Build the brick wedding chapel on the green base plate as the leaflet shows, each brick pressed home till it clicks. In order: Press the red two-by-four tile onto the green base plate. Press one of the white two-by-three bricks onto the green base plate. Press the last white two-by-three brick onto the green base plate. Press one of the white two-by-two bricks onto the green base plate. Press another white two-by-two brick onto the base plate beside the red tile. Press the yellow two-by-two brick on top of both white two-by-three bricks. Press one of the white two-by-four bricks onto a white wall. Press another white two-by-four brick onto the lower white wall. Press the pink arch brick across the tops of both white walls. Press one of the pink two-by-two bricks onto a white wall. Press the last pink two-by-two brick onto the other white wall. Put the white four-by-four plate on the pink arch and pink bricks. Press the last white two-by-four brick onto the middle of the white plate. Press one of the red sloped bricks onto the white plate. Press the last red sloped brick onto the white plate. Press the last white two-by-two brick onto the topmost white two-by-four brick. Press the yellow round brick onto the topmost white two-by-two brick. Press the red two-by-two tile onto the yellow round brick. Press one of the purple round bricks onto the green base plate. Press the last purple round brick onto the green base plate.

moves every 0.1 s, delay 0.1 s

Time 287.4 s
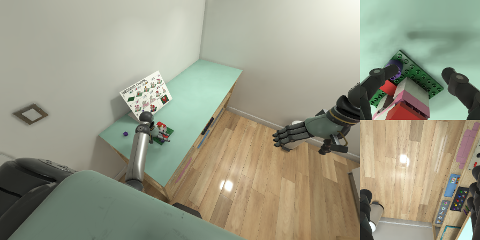C549 R609601305500600500407500536126t500425645i523574647m500574647r477574647e623508234 L451683362503600500400503492057t500539645i523400632m500464647r477400632e448639273 E520549

L448492510499505501500i500497498r500498498
L447495517500503501500i500497497
L449498522500500501500i500499499r500498498
L451500524500498501500
L452503526500496501500i500497498r500498498
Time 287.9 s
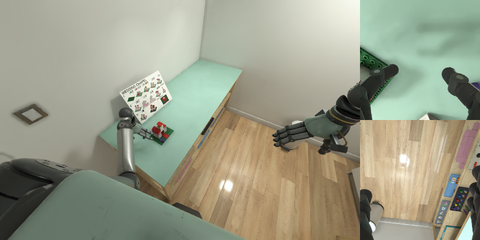C549 R609601305500600500407500536126t500425645i523574647m500574647r477574647e624508234 L423680368502600499400502500057t500539645i523399631m500464647r477403634e442637282 E520549

L453506527501494501500
L455511527501492501500i500499499r500496497
L457514526501491502500
L463516520501492502500
L474515513501494501500r500496496
